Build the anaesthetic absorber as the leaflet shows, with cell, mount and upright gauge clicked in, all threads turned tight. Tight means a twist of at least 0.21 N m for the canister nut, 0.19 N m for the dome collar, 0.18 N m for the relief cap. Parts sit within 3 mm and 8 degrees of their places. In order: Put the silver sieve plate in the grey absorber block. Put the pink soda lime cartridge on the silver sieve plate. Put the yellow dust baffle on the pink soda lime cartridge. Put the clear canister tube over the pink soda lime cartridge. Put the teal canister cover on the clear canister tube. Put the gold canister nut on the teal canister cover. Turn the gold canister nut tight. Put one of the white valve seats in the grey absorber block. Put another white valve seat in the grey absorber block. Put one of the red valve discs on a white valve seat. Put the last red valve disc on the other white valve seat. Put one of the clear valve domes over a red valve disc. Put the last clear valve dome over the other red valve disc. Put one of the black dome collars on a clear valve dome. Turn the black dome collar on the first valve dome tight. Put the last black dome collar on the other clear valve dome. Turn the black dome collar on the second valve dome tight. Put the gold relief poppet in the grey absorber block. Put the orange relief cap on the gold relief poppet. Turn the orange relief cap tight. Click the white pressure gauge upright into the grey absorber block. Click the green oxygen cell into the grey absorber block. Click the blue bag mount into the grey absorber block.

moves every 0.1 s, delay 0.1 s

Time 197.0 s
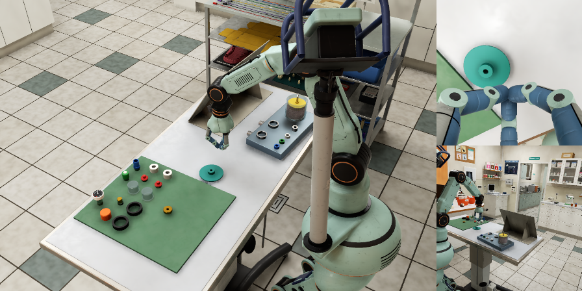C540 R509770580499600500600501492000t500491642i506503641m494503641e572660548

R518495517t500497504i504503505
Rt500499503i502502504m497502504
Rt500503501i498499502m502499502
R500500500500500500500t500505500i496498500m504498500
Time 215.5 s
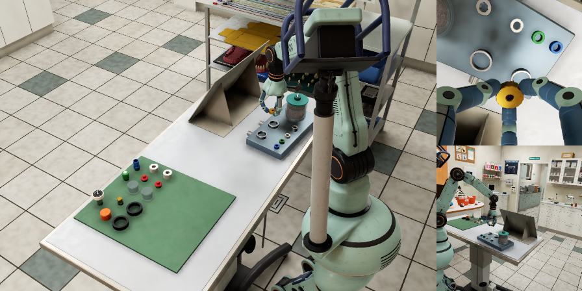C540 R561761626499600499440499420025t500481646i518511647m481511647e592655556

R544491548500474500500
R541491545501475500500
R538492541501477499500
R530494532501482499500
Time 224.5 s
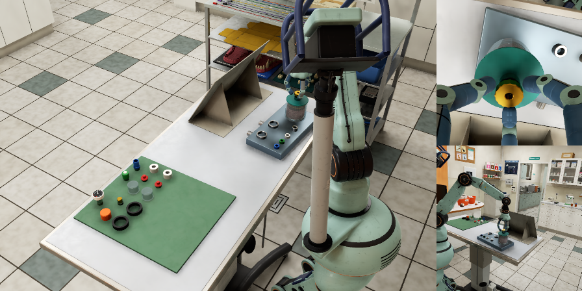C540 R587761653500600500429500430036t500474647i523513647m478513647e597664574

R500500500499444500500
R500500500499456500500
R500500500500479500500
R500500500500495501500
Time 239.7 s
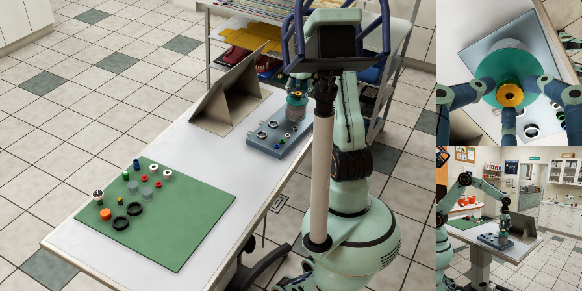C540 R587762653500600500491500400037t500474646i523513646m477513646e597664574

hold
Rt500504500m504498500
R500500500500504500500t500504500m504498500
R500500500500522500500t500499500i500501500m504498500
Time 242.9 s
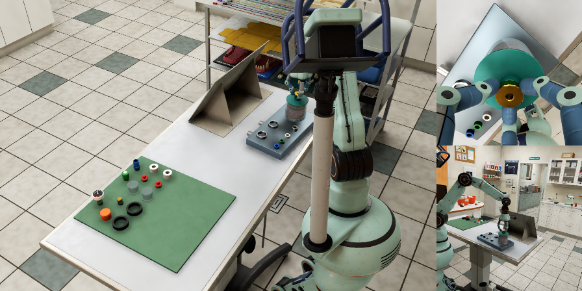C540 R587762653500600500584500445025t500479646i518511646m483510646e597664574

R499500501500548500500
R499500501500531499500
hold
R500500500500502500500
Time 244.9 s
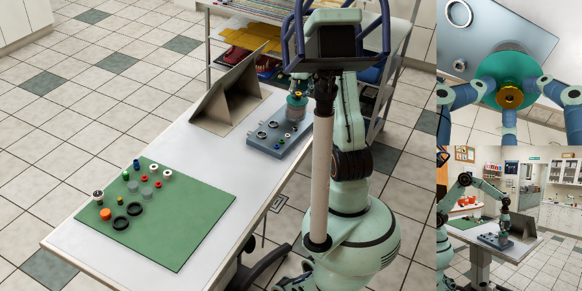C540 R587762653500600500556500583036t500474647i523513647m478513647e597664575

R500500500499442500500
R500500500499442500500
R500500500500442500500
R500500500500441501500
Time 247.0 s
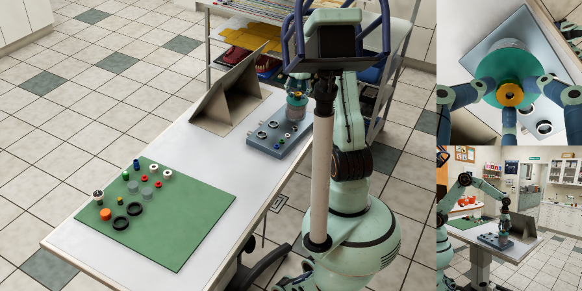C540 R587762653500600500475500403036t500474647i523513647m478513647e597664575

R500500500500501500500t500505500i496497500m504497500
R500500500500505500500t500500499i500500499m505498500
R500500500500523500500m505498500
R500501500500542500500t500507498i492496497m506496497
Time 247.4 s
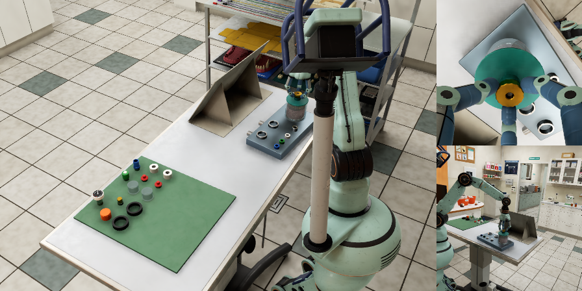C540 R587762653500600500472500404029t500478647i521511647m482510647e597664575

R500501500500552499500t500516494i480489491m515489490
R501500500500553499500t500524488i471484483m524483482
R500500500501553500500t500525487i471483482m526483481
R500500500501553500500t500525487
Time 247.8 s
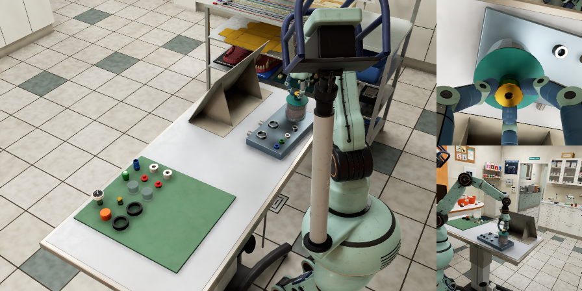C540 R587762654500600500417500445025t500478647i518511646m484510646e597664575

R500500499500553500500i474482482
R500500499500554500500i475481482
R500500499500554500500
R500500499500553500500
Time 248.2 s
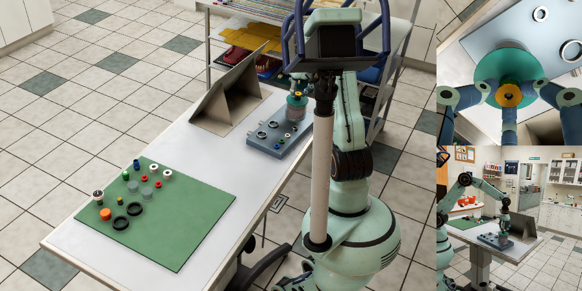C540 R587762654500600500402500522025t500479646i517512646m484510646e597664575

R499500499500553500500
R499500499500554500500
R499500499500554500500i476480482m526483481
R499500499501553500500
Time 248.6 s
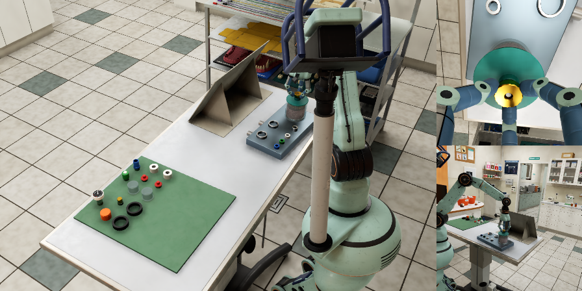C540 R588762654500600500448500585025t500479646i517512646m484510646e597664575

R498500499501553500500
R498500499500553500500
R498500499500549500500
R498499499500544500500
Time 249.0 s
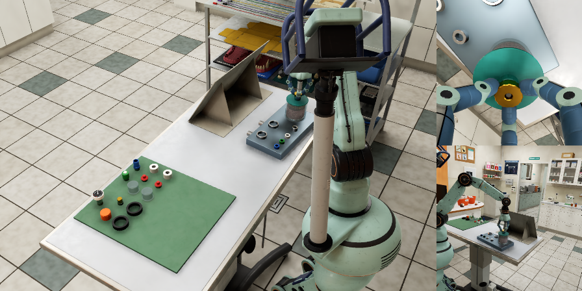C540 R588762654500600500524500597025t500479646i518511646m483510646e597664575

R498499499500541500500
R498500500500541499500
R497500500501542499500
R497499500501541500500m525481481
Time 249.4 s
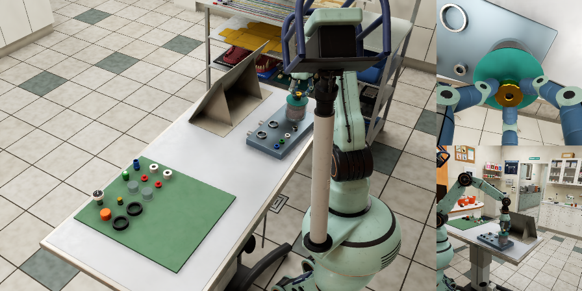C540 R588762653500600499577500563025t500479646i518510646m484510646e597664575

R498499501501542500500
R498500501500540500500
R498500501500530500500i473484483m522476481
R498499501500521500500i472488484m521473481
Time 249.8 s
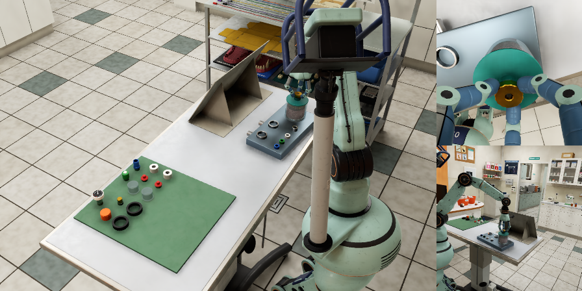C540 R588762653500600500600500508025t500479646i520506645m487515646e597664575

R498499501501515500500
R499499501501514500500i470492484m520473481
R500500500500499500500
Ri469493483m520472480
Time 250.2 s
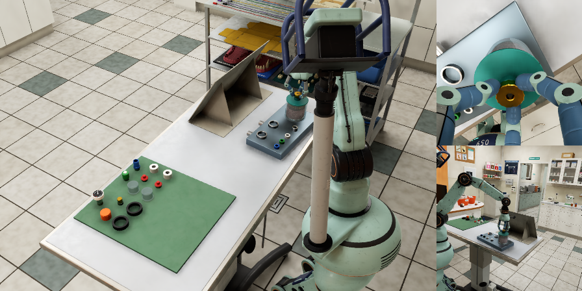C540 R587762653500600500598500482025t500480646i521505646m486514646e597664574

hold
Ri469493483m521473480
R499500500500501500500
Ri468494484m521473480
R499500501500509500500
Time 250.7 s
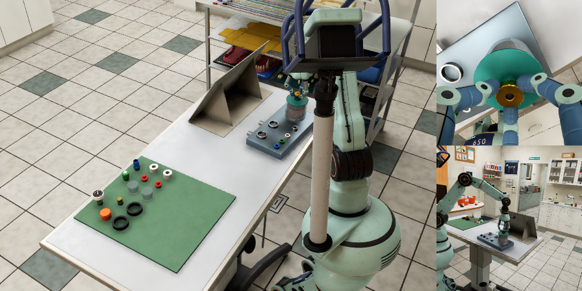C540 R588762653500600500599500488024t500480646i520506646m484511646e597664575

R499499501500520500500
R499499501500518500500
R499499501501509500500i468495483m522473479
hold
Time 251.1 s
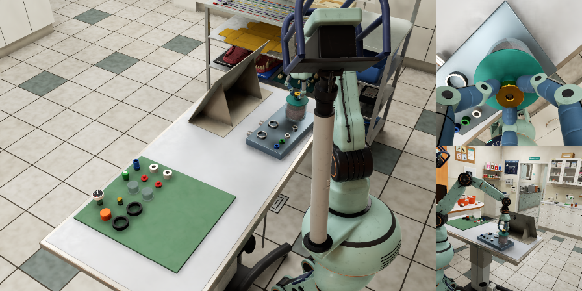C540 R587762653500600499595500469025t500480646i520507646m483511646e597664575

R499499501500501500500
Rt501523487i468496483m522473479
Rt501521489i470493484m524477481
R499499500500499500500t500510496i487496495m510488494
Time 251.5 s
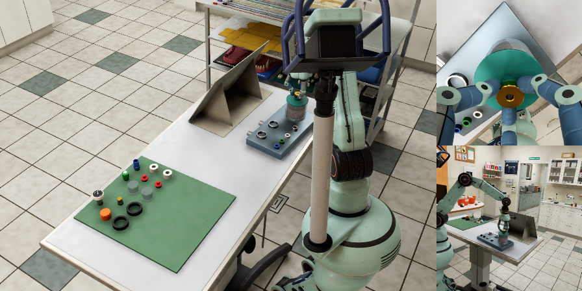C540 R587762653500600499595500468025t500480646i519508646m482510646e597664575

R499499500500497500500t500499500i501499500m500500501
R499499501500496500500t500497500i502501500m498501500
R499500501500495500500t500496500i503502500m496502500
R500500500500496500500
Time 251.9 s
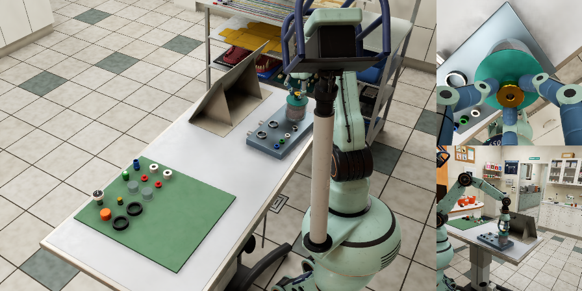C540 R587762654500600499596500473030t500478646i522509647m480512647e597664575

R500500500t500498500m498500499
Rt500499500i501501500
Rt500499500i500502500m499500500
Rt500497500i501503500m498501500
R500492500t500494500i503505500m495503500
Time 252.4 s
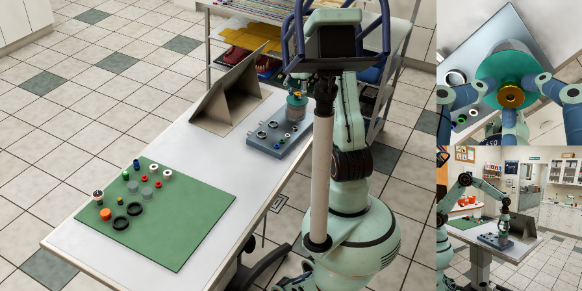C540 R587762654500600499597500476035t500475646i523511647m478513646e597664575

R500480500
R496475495
R491478489
R480487479500499500500
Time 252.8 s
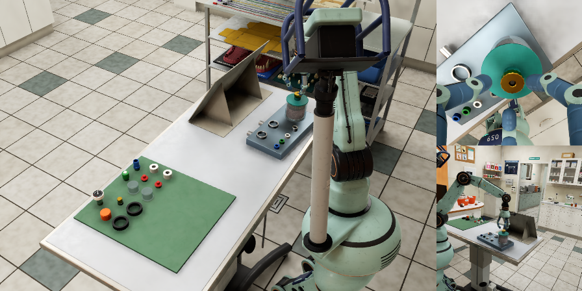C540 R586754652500600500597500476045t500469646i526515647m473515646e597662572

R469497468500497500500
R461505460500495500500
R457510456500494500500
R457514455500494501500
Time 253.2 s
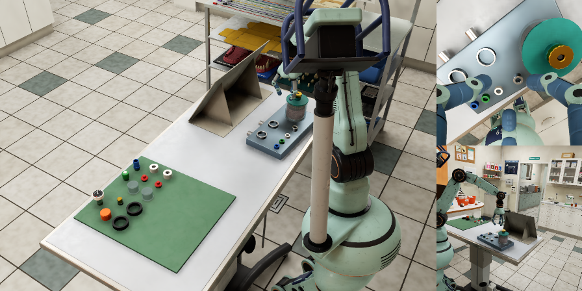C540 R572753638501600500598499481046t500469646i527515647m473515646e595657562

R456515455499494501500
R455515457499494501500
R453515459499494501500
R451515461499494501500
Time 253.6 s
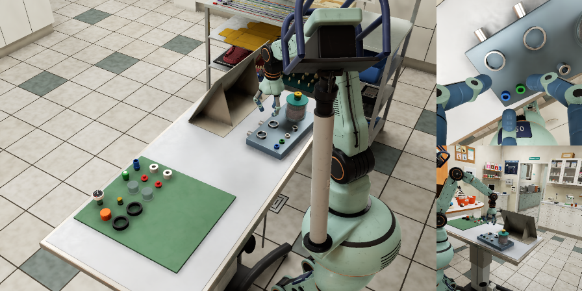C540 R553760619500600500599500490046t500469646i527515647m473516646e592655554

R451515463500494500500
R449515464500495500500
R447515465499495501500
R446515466499495501500
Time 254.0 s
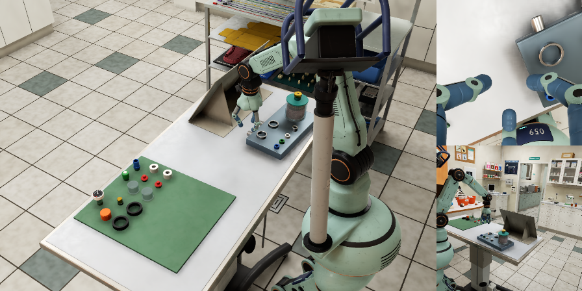C540 R531766602501600500600499498046t500469646i527515647m473516646e585656552

R447515468500495501500
R446515470500495501500
R445515470499496501500
R443516470499496501500
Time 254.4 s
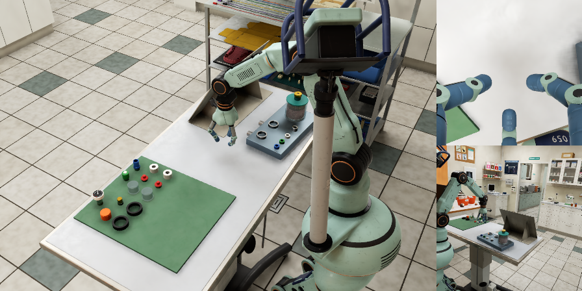C540 R508772588501600500600499506046t500469646i527515647m473516646e573661552

R444516471500496502500
R447515473500496501500
R450513476499497501500
R458511481499498501500
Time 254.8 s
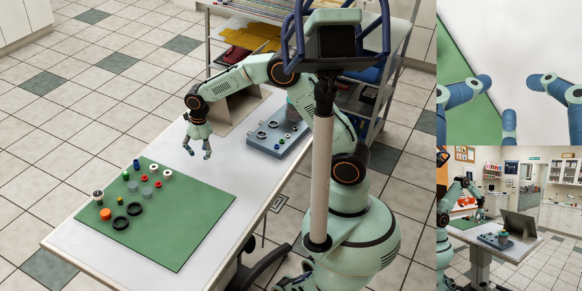C540 R485779576501600500599499511046t500469646i527515647m473516646e557670551

R470508486500498501500
R483505492
R493502497500499501500
hold
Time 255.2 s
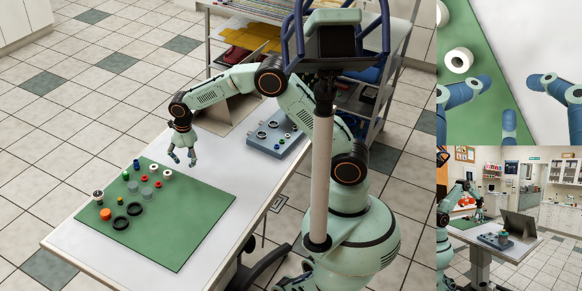C540 R473782570501600500599499514046t500469646i527515647m473516646e547678550

hold
hold
B500502499
B499507495
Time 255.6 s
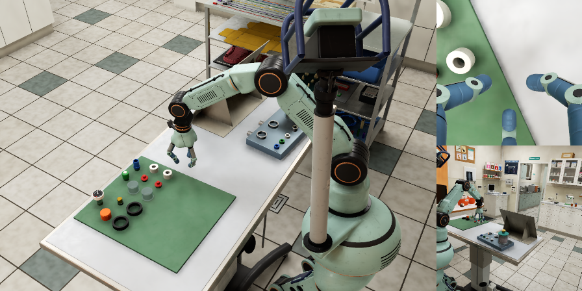C540 R473782571500600500599500514046t500469646i527515647m473516646e547678550

B497513491
B496519487
B495524484
B495529480
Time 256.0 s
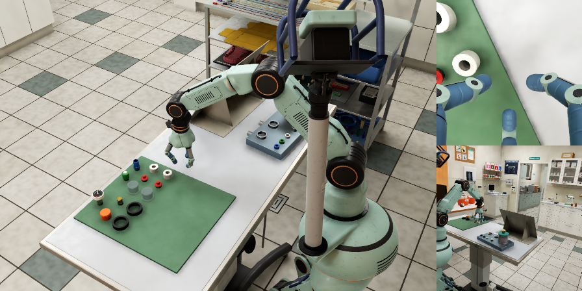C540 R471782570500600500599500511046t500469646i527515647m473516646e544678547

B494532478
B494534477
B494535476
B494535476
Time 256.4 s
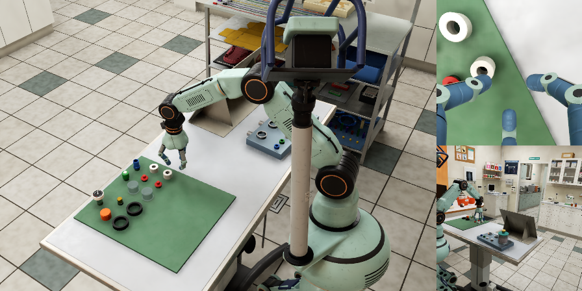C540 R465782567500600500600500504046t500469646i527515647m473516646e537678540

B494534476
B494532478
B495528480
B495524483
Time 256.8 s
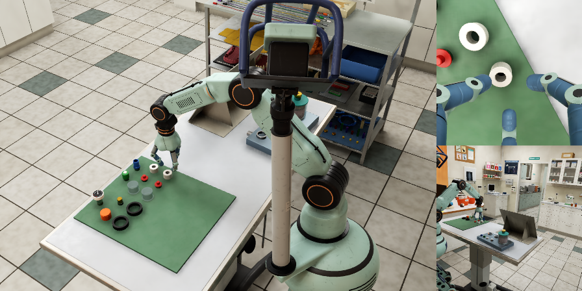C540 R458782566500600500600500497046t500469646i527515647m473516646e529678534

B496519487
B497514491
B499507495
hold
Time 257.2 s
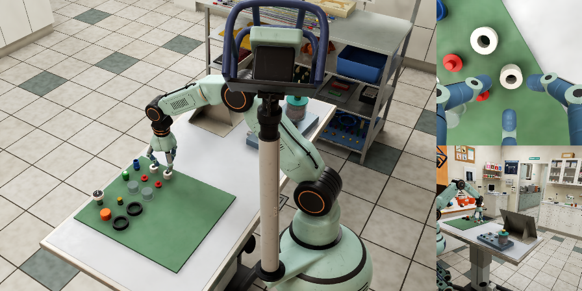C540 R455782565500600500600500494046t500469646i527515647m473516646e523678530

hold
hold
hold
hold
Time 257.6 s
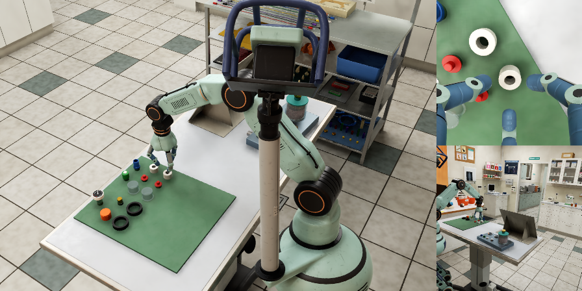C540 R455782565500600500600500494046t500469646i527515647m473516646e523678530

hold
hold
R501512499
R502524499
R502526499
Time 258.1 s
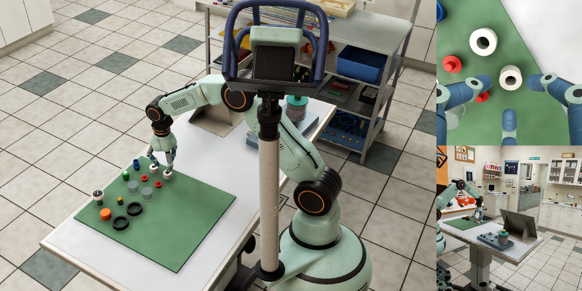C540 R455783565500600500600500494046t500469646i527515647m473516646e523678530

R502519499
R501510500
hold
hold
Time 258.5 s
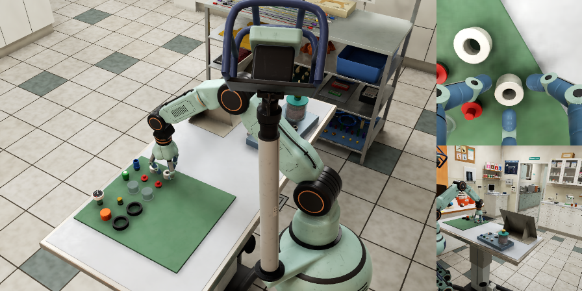C540 R456792565500600500600500494046t500469646i527515647m473516646e520681532

hold
Rt500504500i496498500m504498500
hold
Rt500504500i496498500
Rt500504500i496498500m504498500
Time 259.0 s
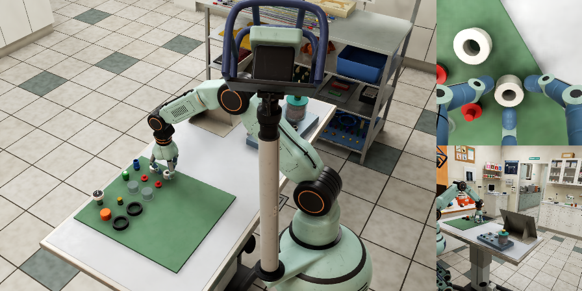C540 R456792565500600500600500494039t500473646i524514647m476514646e520681532

Rt500504500i496498500m503498500
Rt500504500i496497500m503498500
Rt500504500i496497500m504498500
Rt500501500i498499499m501499500
Rt500504498i493496497m506497498
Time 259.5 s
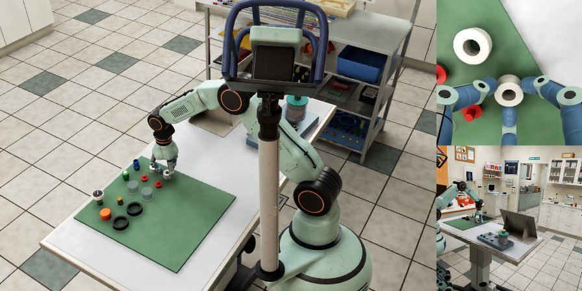C540 R456792565500600500600500494031t500477647i520511647m479512647e520681532

Rt500508496i488494494m511494495
Rt500511495i486492493m514492493
Rt500510496
R500494500t500507497i489494495m510494495
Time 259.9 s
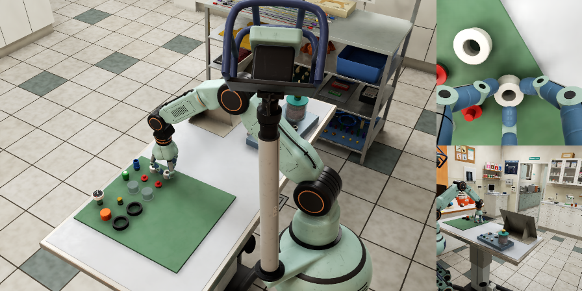C540 R456792565500600500600500494028t500478646i519511646m480512646e520681532

R500484500t500506498i491495496m508495497
R506477502
R518476507i491496496
R532479513m508495496
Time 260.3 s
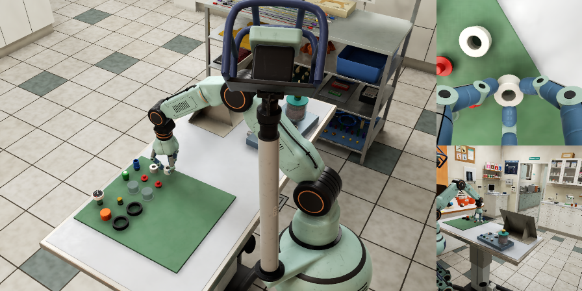C540 R458785566500600500600500494029t500478646i519510646m480512646e523678531

R545485519
R554490523
R558494525t500507497i490495495m509494496
R557497525t500509497i488494495m511493495
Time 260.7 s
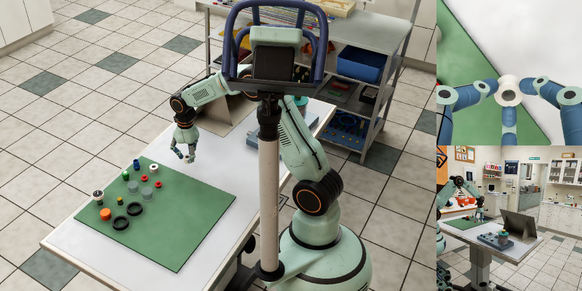C540 R478779574499600500600501494029t500478646i519511646m480511646e535669531

R557497525500501499500t500510496i487493494m512493494
R556497527
R555497529
R553498532
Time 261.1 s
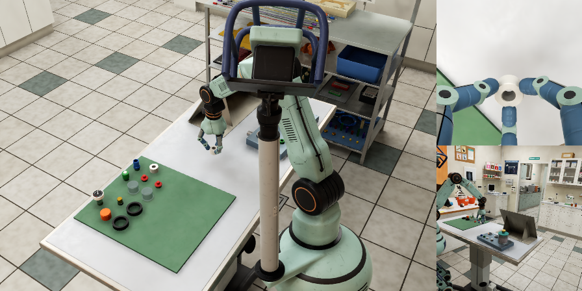C540 R503778586499600500600501493028t500478646i519510646m480511646e548664532

R552497535
R551497537
R550497539500501499500
R547498540
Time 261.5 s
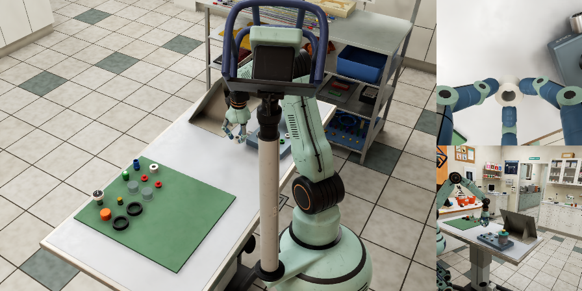C540 R525776601499600500600501493028t500478646i519510646m480511646e556663537

R546498543
R545497544
R544497544
R543499543
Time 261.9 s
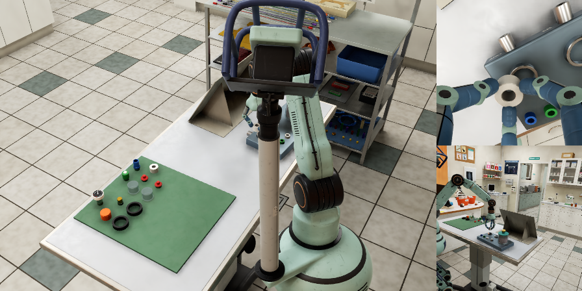C540 R546775620500600499600500492028t500478646i519510646m480511646e563667546

R539502539
R531506532501501500500
R519512520
R509511509
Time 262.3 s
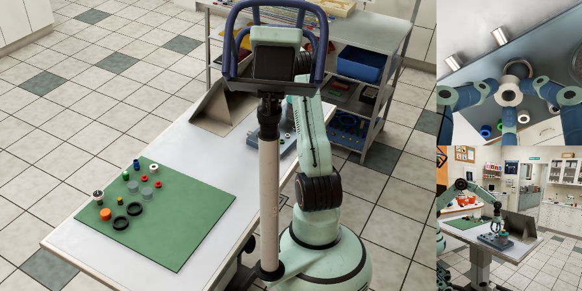C540 R561777635499600500600501491028t500478646i519510646m480511646e569675556

R503505503t500508497i489495496m510494496
Rt500506498i491496497m507495497
hold
R499500500i491496496
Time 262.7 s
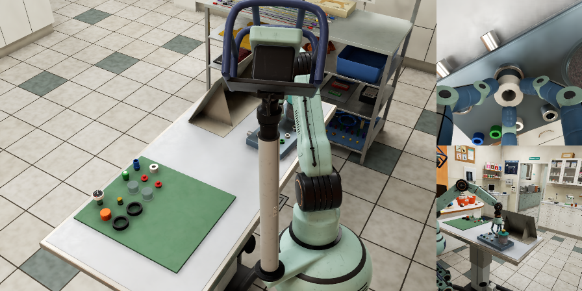C540 R562779636500600500600500491029t500478646i519511647m480511646e569677559

Rt500507497
hold
R500502500
R500505501
R500506501
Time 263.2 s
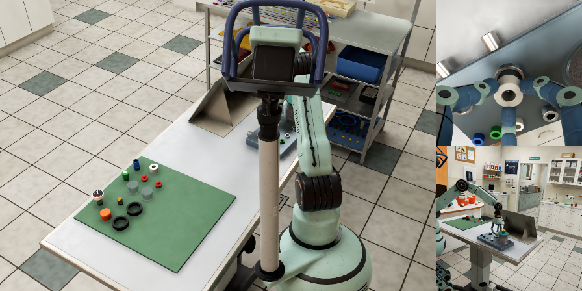C540 R562779636500600500600500491028t500478646i518511646m480511646e569677559

R500505501
R500505500
R500505500
R500505500
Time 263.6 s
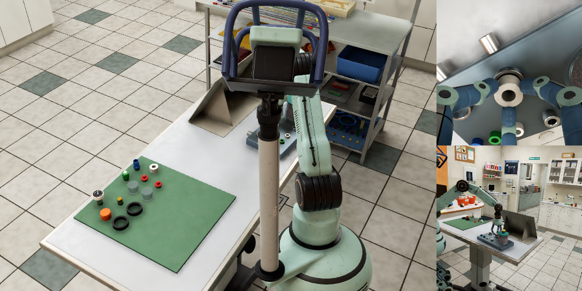C540 R562782637500600500600500491028t500478646i518511646m480511646e569678560

R500505500
R500505500
R500505500
R500505500
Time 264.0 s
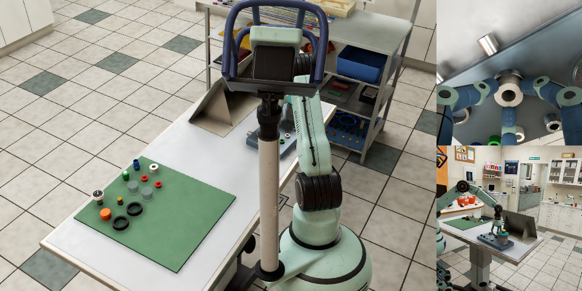C540 R562784637500600500600500491028t500478646i518511646m480511646e569679561

R500505500
hold
R500500500t500508497i491494496m511495496
Ri490494496
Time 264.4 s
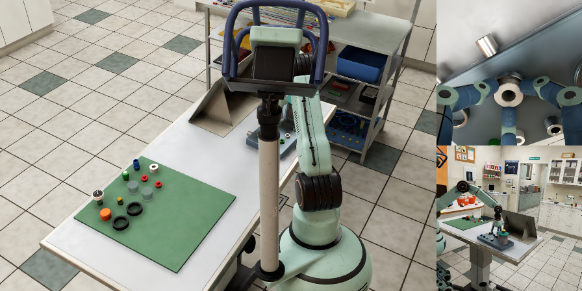C540 R562785637500600501600500491028t500478646i518511646m480511646e569679561

hold
hold
hold
hold
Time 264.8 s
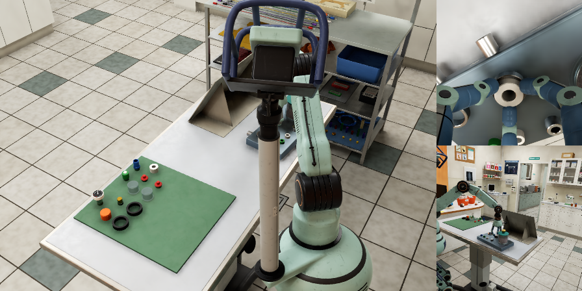C540 R562785637500600500600500491028t500478646i519511646m480512646e569679561

Rt500505498i493496497m507496497
R500500499499499500500t500501499i498499499m502499499
Rt500498500i501501500m499501500
R500498500500499500500t500497500i503502500m497502500
R500489500t500494500i506504500m494503500
R499479499500501500500t500493500i507504500m494503500
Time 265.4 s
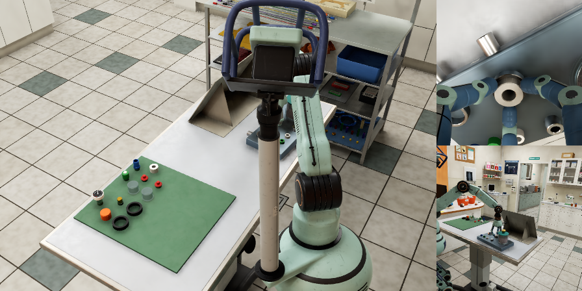C540 R562785637500600500600500492033t500476646i521512646m479513646e569679561

R494476493i505503500m496502500
R486479485500500500500
R475486473500498500500
R466492463500495500500
